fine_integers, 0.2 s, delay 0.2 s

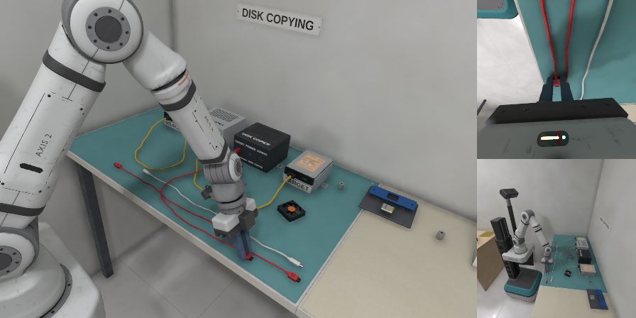R 475 -205 19, 4 -35 -94, 99 11 0, 14. Base. Camera 44 -546 637, 63 56 -54, 70 -72 7
47451,-20530,1906,19024,21242,-3478,1361,0,0,0

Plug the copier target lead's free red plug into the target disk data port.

48497,-18870,6956,17740,22266,-3311,0,-3,0,0
